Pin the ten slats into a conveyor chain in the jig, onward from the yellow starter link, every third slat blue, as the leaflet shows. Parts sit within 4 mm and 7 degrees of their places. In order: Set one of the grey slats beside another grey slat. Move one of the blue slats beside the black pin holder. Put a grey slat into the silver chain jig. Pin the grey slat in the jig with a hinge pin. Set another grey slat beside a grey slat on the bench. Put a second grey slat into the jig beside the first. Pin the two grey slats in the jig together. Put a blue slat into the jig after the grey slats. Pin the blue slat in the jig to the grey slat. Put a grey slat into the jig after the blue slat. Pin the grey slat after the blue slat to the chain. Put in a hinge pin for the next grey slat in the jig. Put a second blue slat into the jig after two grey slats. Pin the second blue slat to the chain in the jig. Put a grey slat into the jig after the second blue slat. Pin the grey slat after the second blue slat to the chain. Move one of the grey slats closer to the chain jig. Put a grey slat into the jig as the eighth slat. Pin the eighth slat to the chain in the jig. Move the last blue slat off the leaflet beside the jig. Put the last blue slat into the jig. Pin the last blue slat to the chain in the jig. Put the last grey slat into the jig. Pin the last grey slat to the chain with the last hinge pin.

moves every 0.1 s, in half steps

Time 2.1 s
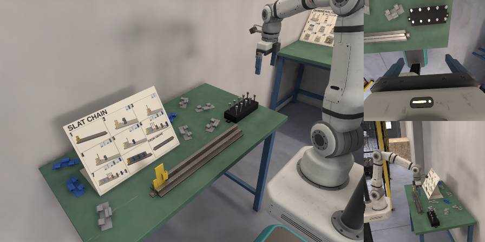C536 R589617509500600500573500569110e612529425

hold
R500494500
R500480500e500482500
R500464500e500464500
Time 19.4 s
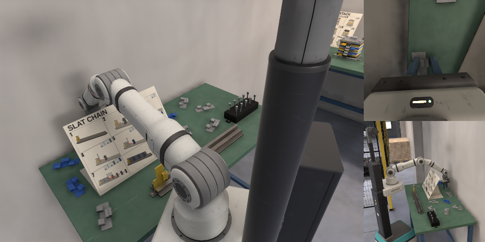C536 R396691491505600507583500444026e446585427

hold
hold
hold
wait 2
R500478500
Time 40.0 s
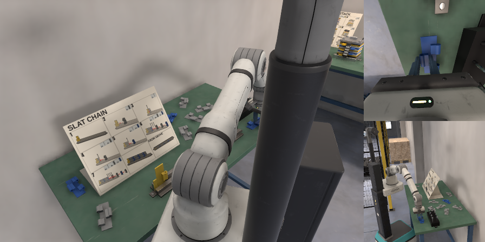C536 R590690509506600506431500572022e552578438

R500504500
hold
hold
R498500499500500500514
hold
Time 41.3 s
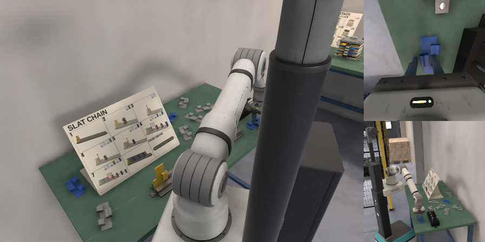C536 R589691509506600506431500572036e552578438

hold
hold
R500480500
R496458499
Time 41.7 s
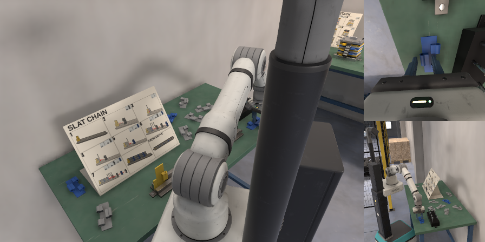C536 R589688509506600506431500572036e552577438

R491440495500502500500
R478436490500504500500
R444440477501512498500
R410448463499518498500
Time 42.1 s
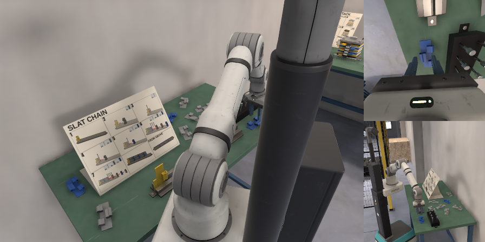C536 R581676505507600506436500577036e548565434

R390454456499522498500
R386458455499526496500
R384462452499528496500
R383462452499528498500
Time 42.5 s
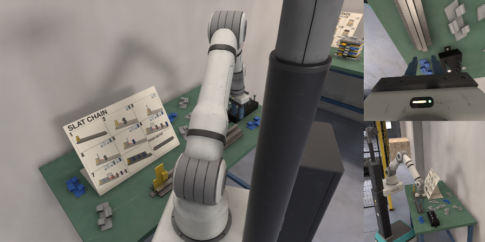C536 R557667495512599504451502587036e533547428

R383464452497530497500
R384464452497530497500
R384464452499532498500
R383464452499532498500
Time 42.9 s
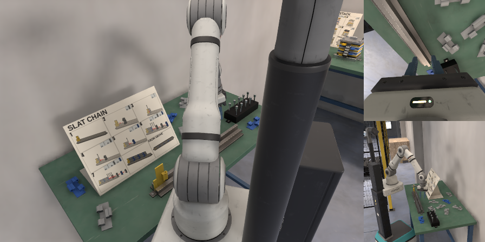C536 R536660485514599501469504595036e519536420

R383466452497534497500
R383466452497534495500
R383466452497534495500
R383464452499534498500
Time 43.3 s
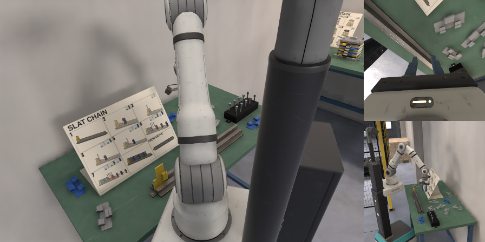C536 R508652473518598495497505600036e505529412

R383464452499536498500
R383466452497536497500
R381466451497536497500
R381466451497534495500
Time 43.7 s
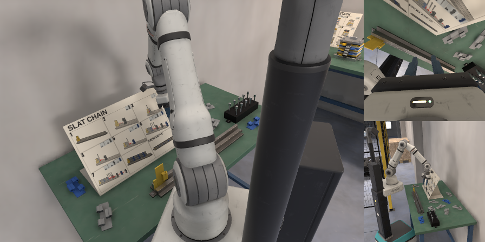C536 R484645462519598490523506597036e495525404

R381466451497534495500
R381466451497536497500
R380466453499536498500
R380466453499536498500
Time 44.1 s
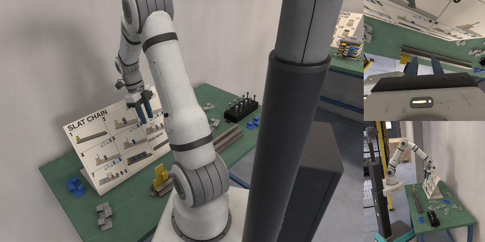C536 R459638452520597484547505588036e485524398

R379464451499534498500
R379464451497534497500
R381466451497534497500
R380466453497532497500
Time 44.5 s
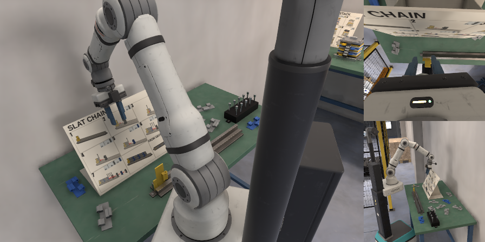C536 R434630441518596479567503574036e476525394

R378466453499532498500
R377466450499530498500
R379466451497530497500
R380466453497528497500
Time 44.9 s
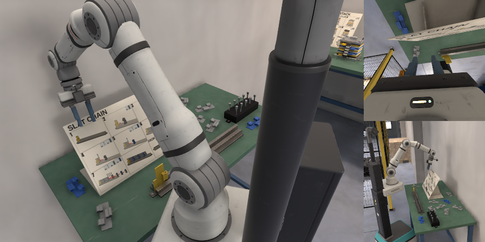C536 R409623430516595474582501557036e466528391

R380466453499528498500
R381466451498526499500
R392470456498522499500
R408476465498518499500
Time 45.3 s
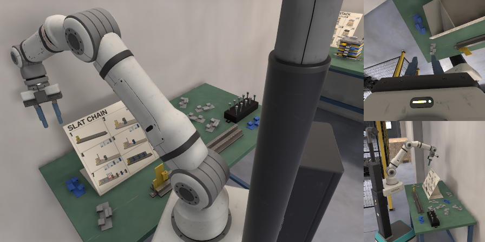C536 R386616421514595471591500542036e455535390

R433482473498512499500
R455488482
R470490488
R477494492
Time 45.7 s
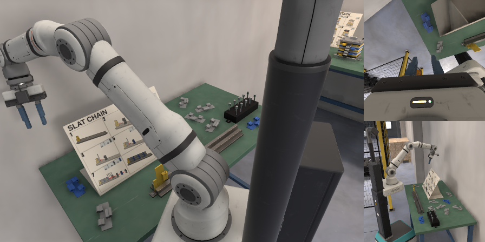C536 R376613417513595470592500539036e448539389

R489496495
hold
hold
R500500500
hold
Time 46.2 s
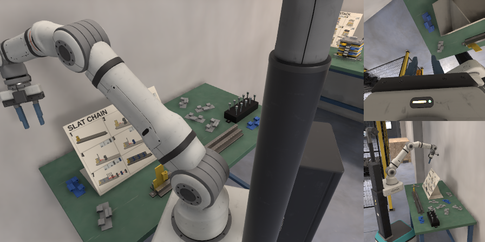C536 R376613416513595470592500539036e447540389

B497500504
B492500510
B486500520
B479499532
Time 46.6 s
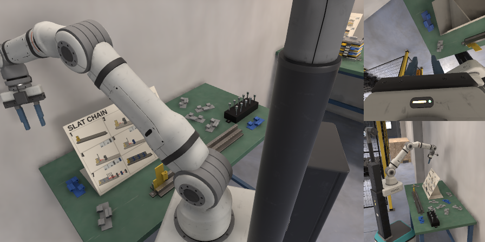C536 R378613414513595470592500540036e450540387

B473500542
R501498496 B468500550
B463501560
B458501571
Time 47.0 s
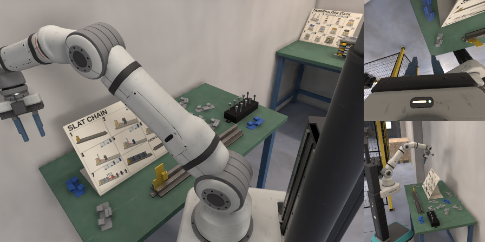C536 R385613398516595472587500548036e460540378

R502498499 B453501581
B449501593
R501500496 B446500604
B443499614
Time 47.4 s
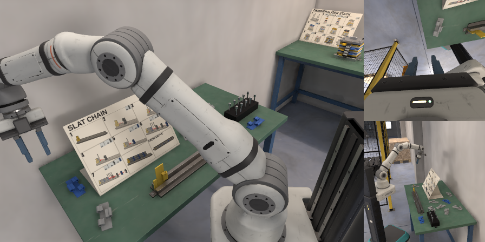C536 R401613375520595474580500560036e477540366

R501500498 B441497625
B438497632
R501498498 B437496636
B436496637
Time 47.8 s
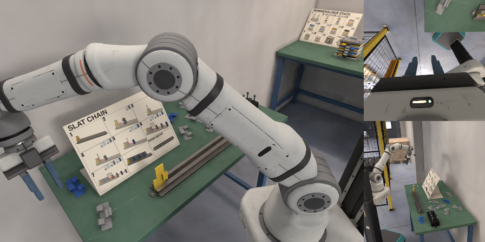C536 R424613343525595479565500576036e500540352

R500500500 B436496639
B436495641
B436495639
B438496634
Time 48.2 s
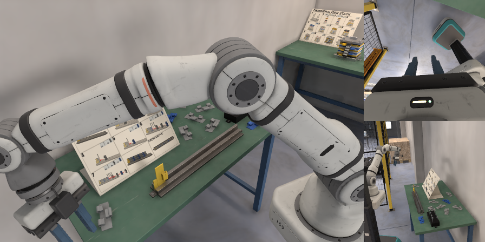C536 R455613314529595486545500589036e527540341

B441498630
B443496628
B444494623
B450497612
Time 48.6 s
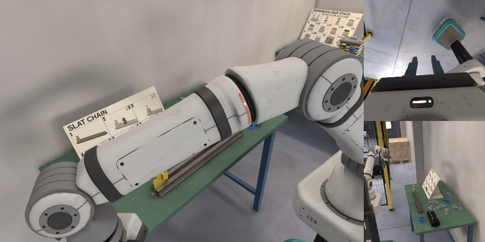C536 R489613294531595493524500597036e553540336

R496502501 B454499604
B457497598
R498498506 B461497588
B467501573
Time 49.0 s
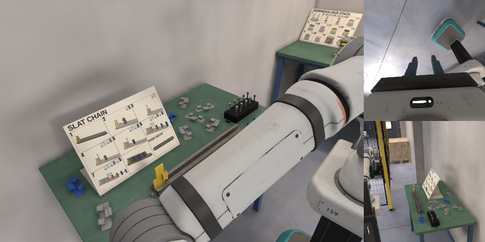C536 R517613283532595498507500600036e573540335

R499504498 B474501566
R499504498 B481500559
B488501547
R498500501 B494502533
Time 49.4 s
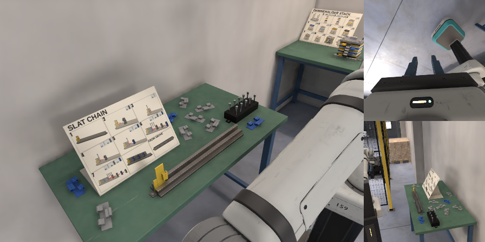C536 R532613278532595501497500600036e584540335

R497502497 B498502519
B500502506
R497500503 B500503491
R499500502 B499503476
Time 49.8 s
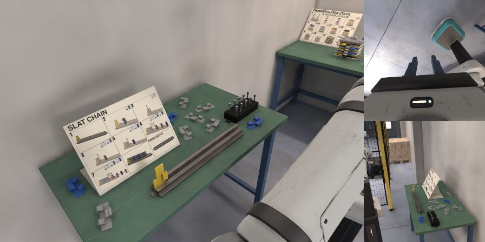C536 R534613276532595502495500600036e585540334

B499503460
R497498503500502500500 B500502447
R497500503 B500501437
B501500428
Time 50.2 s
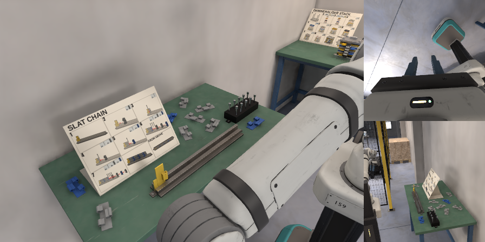C536 R525613287532595499505500600036e580540340

B501499418
R498500501 B502497409
B501496402
R501498502 B502493397
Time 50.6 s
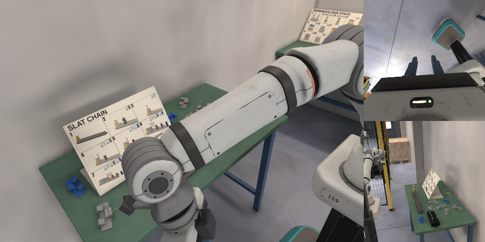C536 R509613310532595493523500597036e573540352

B502491393
B501489389
B501487386
B502482391
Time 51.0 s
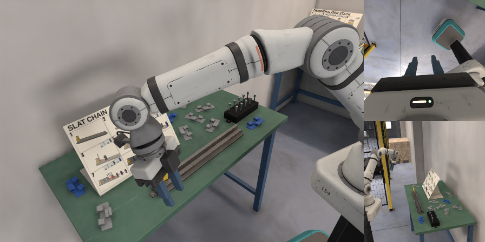C536 R494613346529595485547500588036e567540370

B503478397
R498502501 B502477395
B503474393
B505470400
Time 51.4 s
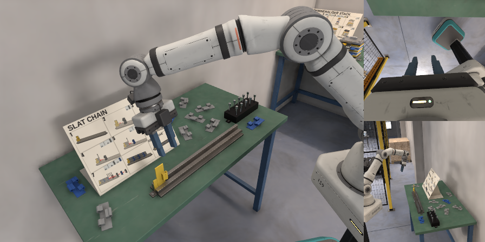C536 R489613379525595479566500575036e566540389

B506468410
B505469415
B506465422
R498500499 B506461437
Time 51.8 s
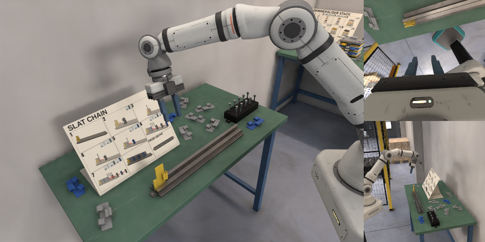C536 R492612421518595473583500555036e567540407

B503461442
B503459446
B503455462
R496504501 B502454471
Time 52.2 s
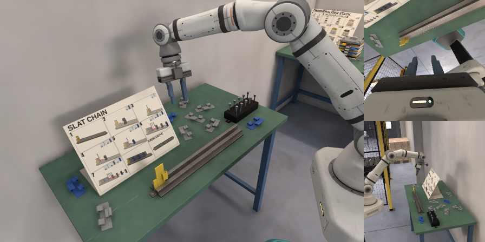C536 R496613444513595471591500541036e569540418

B500453473
B501451483
B500450495
R499500498
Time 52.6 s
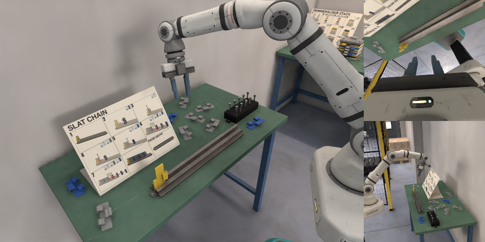C536 R498613452512595470593500536036e570540422

hold
hold
hold
hold
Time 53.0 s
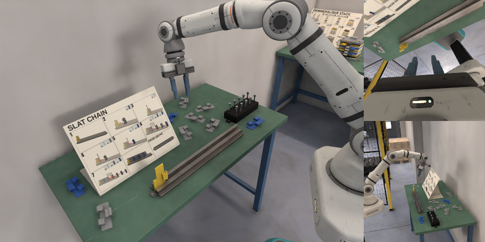C536 R498613452512595470593500536036e569540422

hold
B500500499
B500500493
B499500478
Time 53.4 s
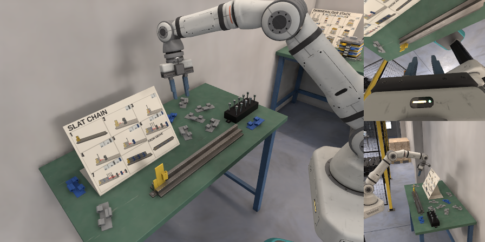C536 R498613452512595470593500536036e569540422

R500500500 B498500458
R505498503 B498499440
B498498425
B498497412
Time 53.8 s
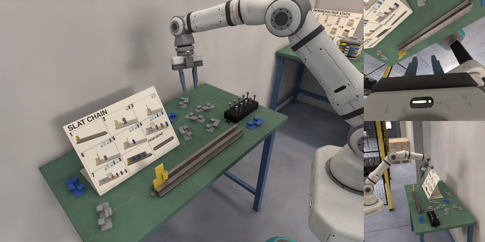C536 R508613469508595469597500524036e574540429

R502498501 B499496404
B500493402
R501502504 B500491406
B499489413
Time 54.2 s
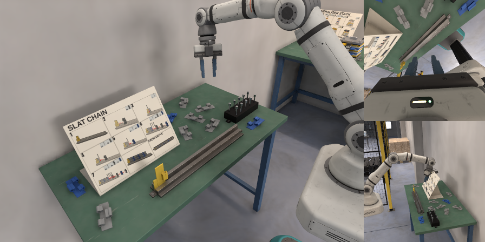C536 R529613495501595468600500502036e584540441

R501498498 B498486427
B498483447
B497481465
R499500498 B498480481
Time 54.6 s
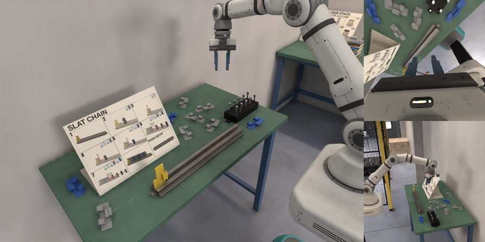C536 R542613506497595468600500490036e592540448

R497500497 B502478492
B509478497
B516478505
B523478511
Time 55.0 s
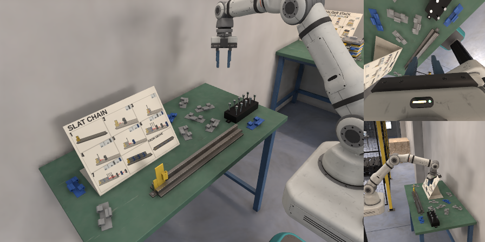C536 R542613514496595468599500486036e591540453

R497500497 B529479513
B534479514
B538479513
B542480513
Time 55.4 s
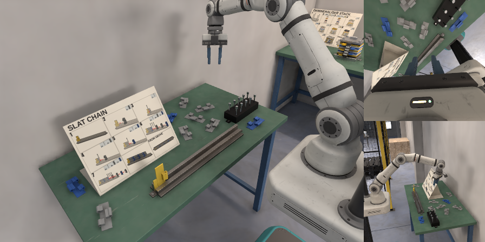C536 R533613526496595468599500485036e582540464

B544480513
B546480513
B546481514
B544481514
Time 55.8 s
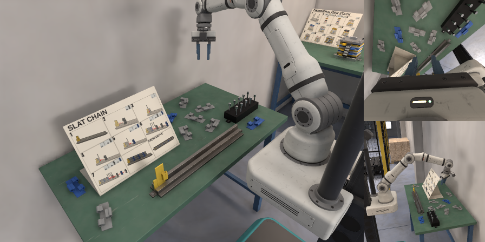C536 R523613540495595468599500484036e570540479

B541481514
B538481514
B535481514
B529482515
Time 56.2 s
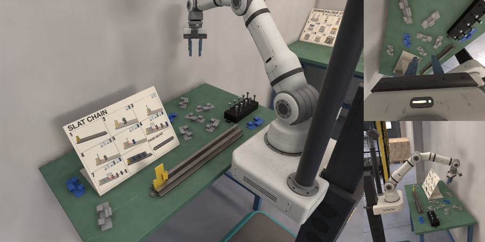C536 R512613554495595468599500483036e560540491

B523482516
B516481517
B510481518
hold
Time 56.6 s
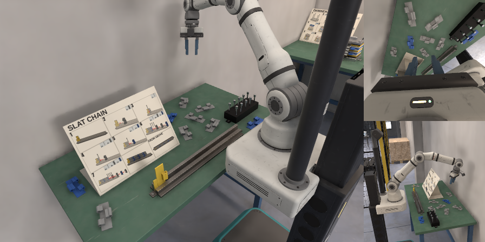C536 R509613558495595468599500483036e555540497

R501498498
hold
hold
R502500501
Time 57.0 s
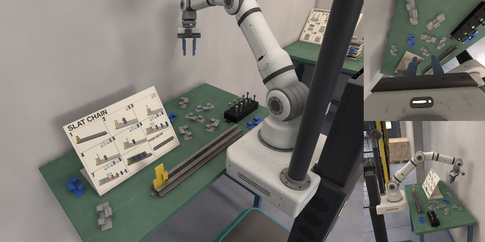C536 R506613557496595468599500485036e554540496

hold
hold
hold
B500500500
R500504500
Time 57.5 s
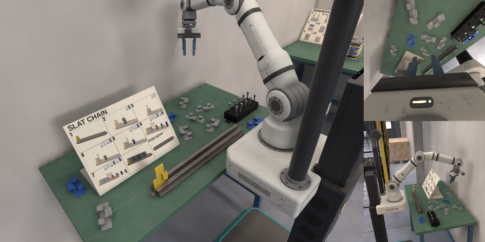C536 R506613556496595468599500485036e553540496

R500512500e500514500
R500524500e500526500
R501534498e501536498
R501542498e500540500
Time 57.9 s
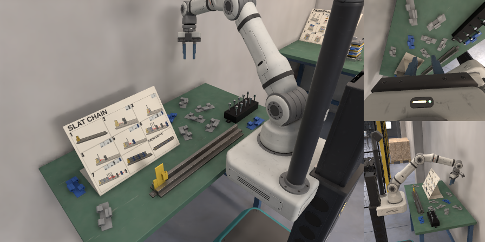C536 R506619556496595468599500485036e553545496

R500552500e499544502
R500550500e499544502
R500544500e500544500
R500542500e500544500
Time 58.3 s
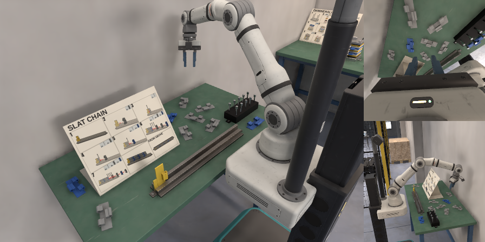C536 R506630556495595468599500485036e553554496

R500540500e500542500
R500542500e500542500
R502542499e500542500
R502544499e500544500
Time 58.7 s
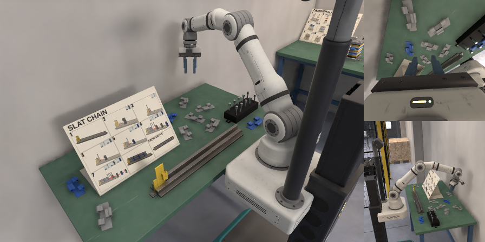C536 R506639556496595468599500485036e553563496

R500544500e500544500
R500542500e500544500
R500540500e500544500
R500544500e500544500
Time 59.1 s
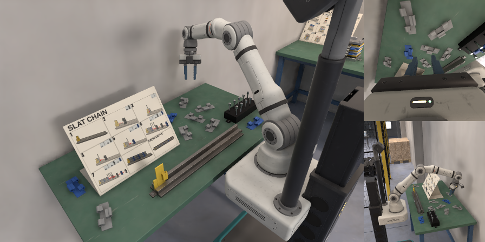C536 R506647556496595468599500485036e553573496

R500544500e500544500
R500542500e500544500
R500542500e500544500
R500542500e500542500
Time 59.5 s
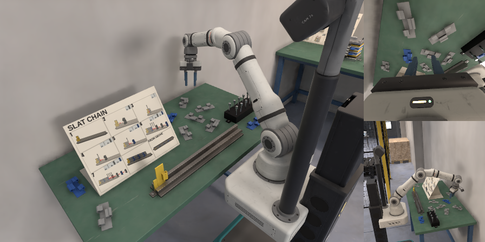C536 R506658557495595468599500485036e553582496

R500542500e500540500
R501538498e500540500
R501536498e501540498
R500528500e501540498
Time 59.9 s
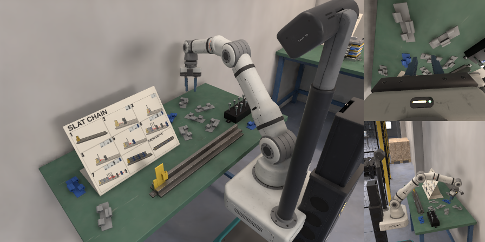C536 R506666556496595468599500485036e553591496

R500518500e501528498
hold
hold
hold
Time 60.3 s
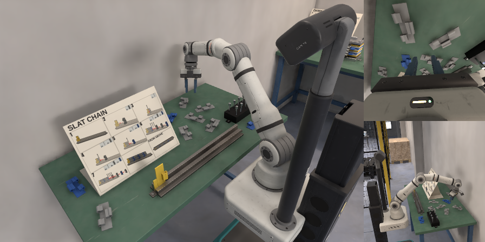C536 R506667556496595468599500485036e554594496

hold
hold
R499506520
R494514544
R489526565
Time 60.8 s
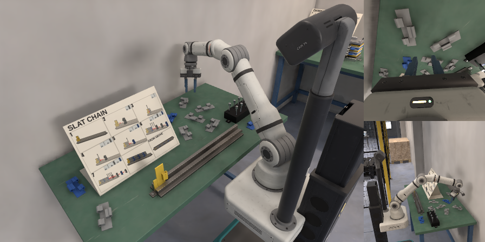C536 R506668559496595468599500485036e552598499

R483532570
R479536556
R479534538
R485522519
